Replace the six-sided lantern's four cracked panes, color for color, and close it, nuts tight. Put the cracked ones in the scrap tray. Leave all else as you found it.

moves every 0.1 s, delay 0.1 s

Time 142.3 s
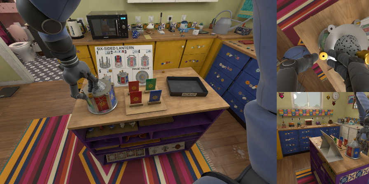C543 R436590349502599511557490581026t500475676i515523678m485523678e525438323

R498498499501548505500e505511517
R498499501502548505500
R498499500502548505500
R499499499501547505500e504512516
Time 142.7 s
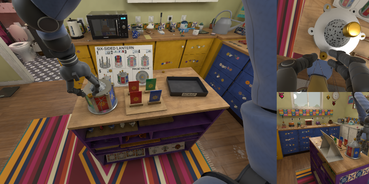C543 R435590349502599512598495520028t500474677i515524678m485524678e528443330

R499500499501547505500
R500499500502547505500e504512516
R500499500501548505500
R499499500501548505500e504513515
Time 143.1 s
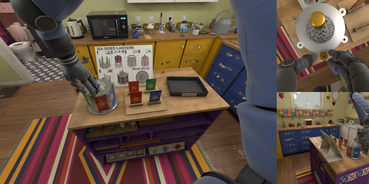C543 R436590350503599511586503449028t500474677i515524678m485524678e530448337

R499500500502548505500
R500499499502548505500e504512513
R501499499501547505500
R501499499501547505500e504513514
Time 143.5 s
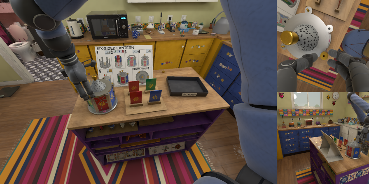C543 R436590350503599511528510405028t500474677i515524678m485524678e533453343

R500500499501548505500
R500499499502548505500e503513513
R500499498502547505500
R500499498501545505500e503512511
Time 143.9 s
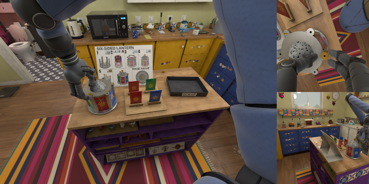C543 R437590350503599511456512411028t500474677i515524678m485524678e534459349

R500500498501542505500
R500500498501541505500e501504504
R499499498501543505500
R499498497501545505500e501509507
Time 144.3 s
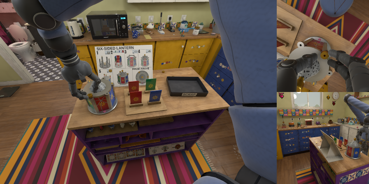C543 R437590349503599511410507458028t500474677i515524678m485524678e535462351

R499502498501545505500
R500505498501546505500e500515512
R499507498501546505500e500516512
R499507497501545505500e499517512
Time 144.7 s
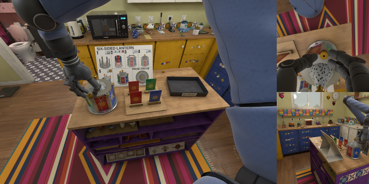C543 R437592349503599510404500527028t500474677i515524678m485524678e536467356

R499506497501542505500e500516511
R499502498501526503500
hold
hold
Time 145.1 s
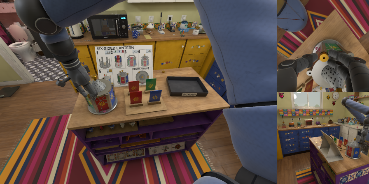C543 R437594348502599511423495563028t500474677i515524678m485524678e536471358

hold
Rt500505500i500495500m500496500
hold
Rt500505500i500495500m500496500
Rt500504500i500496500m500496500
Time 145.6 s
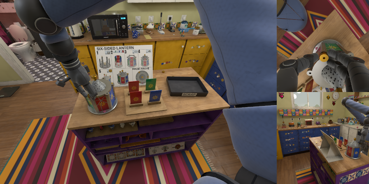C543 R437594348502599511422495563020t500478677i515520678m485521678e536471358

Rt500503499i500498499m500499500
Rt500508497i500493498m500495499
Rt500509496i500492497m500494498
Rt500506498i500495499m500496499
Rt500506498i500495498m500497499
R499499499
R499499499500490499500
R499499499499471496500
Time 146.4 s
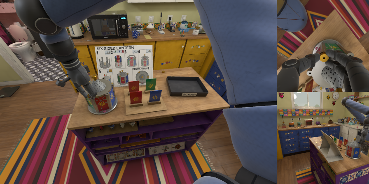C543 R437594349502599511421495561013t500482676i515517678m485517677e536471358

R499499500499458495500e498490493
R499499500499455495500i500495499
R499499500499454495500t500508497m500496499
R499498500499454495500t500509497i500494499e497490491
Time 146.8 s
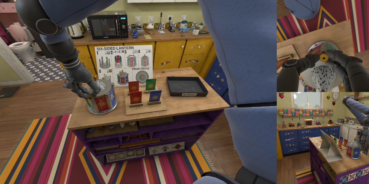C543 R437594349503599510400502503013t500482676i515516677m485517677e535467355

R499499500499454494500
R499499500499454494500t500508497i500495498m500497499e495488490
R498499500499454495500t500506497i500496498m500498499
R498499500499453495500t500505498i500497499m500499500e496489489
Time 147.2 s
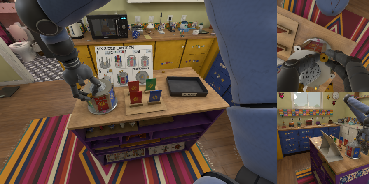C543 R437594350503599510423509437012t500482676i515516678m485516677e533461350

R498498500499452494500
R498498499500452494500t500508497i500496499m500498500
R498499499500453495500i500495498e495488489
R498499499499452495500
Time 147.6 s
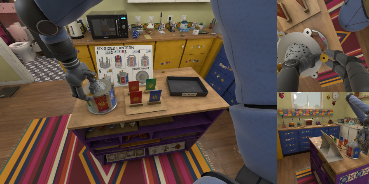C543 R436594350503599511487512402013t500482676i515517678m485517677e531455345

R498499498499452494500t500507498e494489487
R499500498499452494500t500506498m500497499
R499499498499453495500e495489487
R499499498499453495500t500505498i500495499
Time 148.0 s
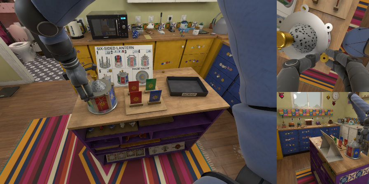C543 R436593350503599511558508419012t500482676i515517678m485517678e529449338

R499499498499452494500i500496499
R499500498499452494500m500498499e493490486
R499499498499452495500t500504498
R500499498499453495500t500504499e494489486
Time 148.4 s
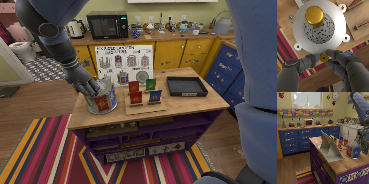C543 R435594349503599512598500479012t500482676i515517678m485517677e526445332

R500499498499453495500
R500499498499453494500t500506498i500495498m500497499
R500499498499453494500e492491484
R500499499499453495500t500505498
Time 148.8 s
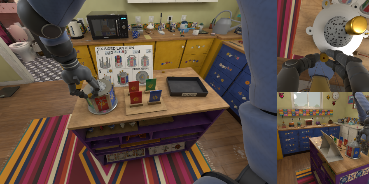C543 R436594349503599511586492550012t500482676i515517678m485517677e522440324

R501498498499452495500e493491483
R501497499499452495500
R501496499499451494500
R501495499499451494500e491491481
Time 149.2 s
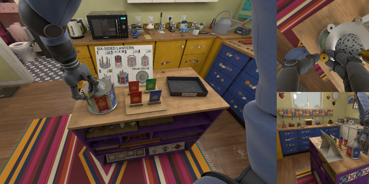C543 R436593349502599511528489595012t500482676i515517678m485517677e520435317

R500496499499460495500t500507498e492492483
R500497500500479498500e495497492
hold
Rt500504498
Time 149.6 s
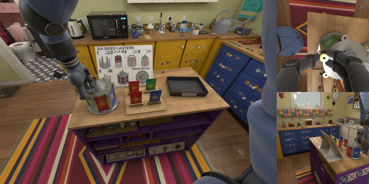C543 R437592349502599511481489598012t500483676i515517678m485518677e518433312

Rt500503499i500496499m500498499
R499497498t500502499i500497499
R499492498t500503499e506501505
R500485498i500496499e513502510
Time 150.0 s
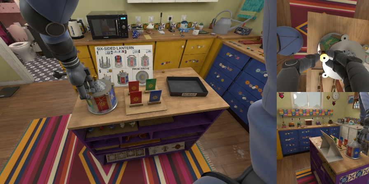C543 R436592349502599511481489598013t500482676i515517678m485518677e519433312

R500475499t500504499e517498506
R505467504499504500500e519493497
R515460512499512500500e526490493
R527462522500520500500t500505498m500497499e539499510
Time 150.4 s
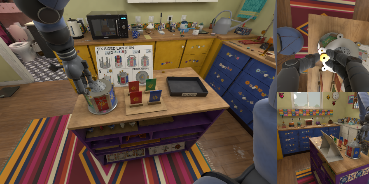C543 R438580350502599510486490599013t500482676i515517678m485518677e530429311

R538475530499526500500i500495498e543508525
R544490538498531500500e543518537
R546500540499534500500e540521537
R548505539499535500500e537520531
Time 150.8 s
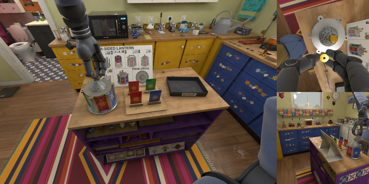C543 R455571365505600507528492596012t500482676i515517678m485518677e550435325

R547505537500534499500e540525534
R547504537500534499500e539526531
R548505539500535500500
R547505539500534500500e540528525
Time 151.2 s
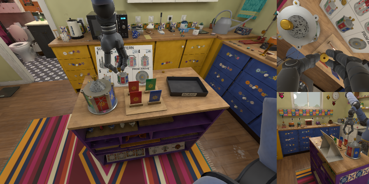C543 R477573382506600502573494568012t500482676i515517678m485518677e569445336

R548505539500534500500e540531525
R549506540501534500500
R548505539501534500500
R547504538501534500500
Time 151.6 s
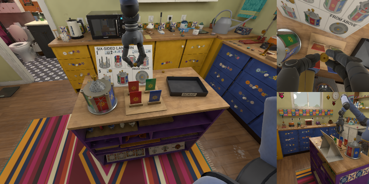C543 R498576400505600499597495523012t500482676i515517678m485518677e586456343

R547505538501534500500
R547505539501534500500e522519508
R547505539501534499500e519518507
R547505538502534499500e519519508
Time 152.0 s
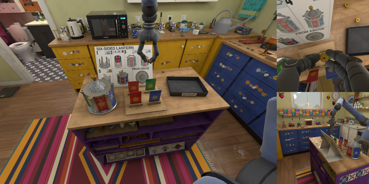C543 R520578418503600497595497470012t500482676i515517678m485518677e598465346

R547508538502533500500e519521509
R547513537502533500500
R544520536502532499500
R542527535502530499500
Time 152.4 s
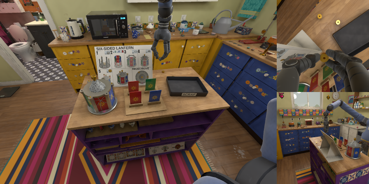C543 R541583435500600497568497427012t500482676i515517678m485518677e606475350

R540531533502529499500
R540533532502529499500
R539534531502528499500e506531515
R539535531502528499500
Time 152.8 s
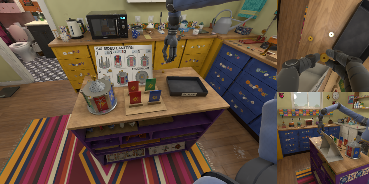C543 R559598450500600498529498404012t500482676i515517678m485518677e611488356

R538534532502528499500
R538534531502527499500
R537533530502526499500
R530530525502522499500
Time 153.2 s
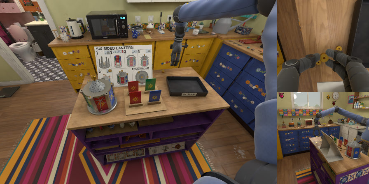C543 R577613464500600498487498401012t500482676i515517678m485518677e611502363

R517527515502513499500
R506523506502506499500
R501517501
R499512499501500499500
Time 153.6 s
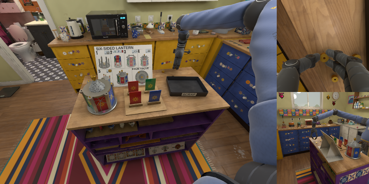C543 R584625470500600499469499405012t500482676i515517678m485518677e611511365

R499511499e500517505
R499509499e501518505
hold
hold
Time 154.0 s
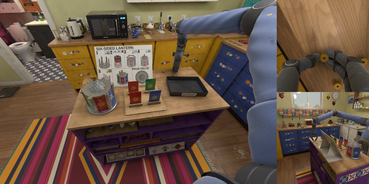C543 R584630470501600500470500405012t500483676i515517678m485518677e612515366

Rm500496499
Rt500502500i500498500m500498500
Rt500499500i500501500m500501500
Rt500498500i500502500m500502500
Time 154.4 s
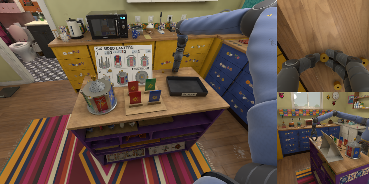C543 R584630470501600500470500405013t500482676i515517678m485518677e612515366

Rt500497500i500503500m500504500
Rt500496500i500505500m500505500
Rt500489500i500511500m500511500
Rt500487500i500512500m500512500
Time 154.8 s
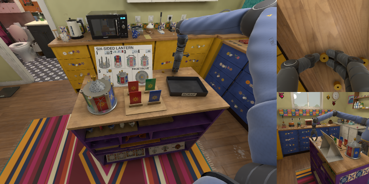C543 R584630470501600500470500405019t500479676i515520677m485522677e612515366

Rt500488501i500511501m500511501
Rt500493501i500508501m500508501
Rt500498500i500503501m500503501
Rt500509498i500494499m500495499
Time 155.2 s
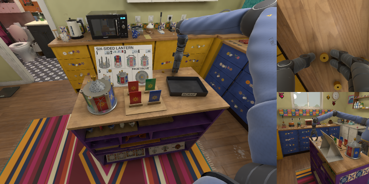C543 R584630470501600500470500405043t500466677i515531678m485532677e612515366

Rt500519495i500486497m500487497
Rt500526491i500480494m500480495
Rt500495502i500504501m500501501
Rt500485505i500510503m500508503
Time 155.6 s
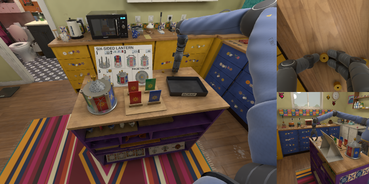C543 R584631470501600500470500405012t500484671i515518675m485520675e612515366

Rt500483506i500512504m500510504
Rt500493502i500506502m500506502
Rt500497501m500504501
R499495499t500499500
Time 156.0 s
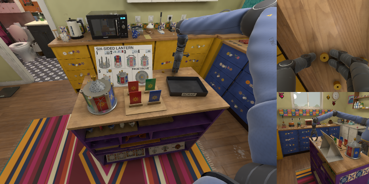C543 R584630470501600500470500405038t500468677i515529678m485528678e612515366

R499488499
R499479498t500501499i500499500m500499500
R497474497
R485471489500501500500t500502500
